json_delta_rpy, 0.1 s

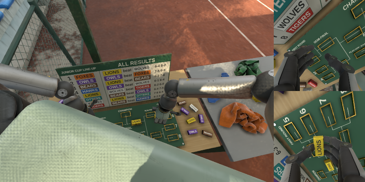R 374 -30 75, -1 0 -100, -98 -20 1, 20, tips 0 -20 144, 23 18 146, 0 18 146, -23 18 146. L 213 343 97, 2 1 -100, -21 -98 -1, 29, tips 0 24 144, 23 -23 146, 0 -23 146, -23 -22 146. Base. Head 20 60. Camera 117 26 798, 46 17 -87, 34 -94 0

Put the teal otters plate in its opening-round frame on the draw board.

{"right": {"position": {"x": 2.3, "y": 11.9, "z": -3.1}, "rotation": {"roll": -0.3, "pitch": -0.1, "yaw": 4.4}, "grip": 0.04}, "left": {"position": {"x": -7.0, "y": 25.2, "z": 1.5}, "rotation": {"roll": 0.0, "pitch": -0.3, "yaw": 3.4}}}
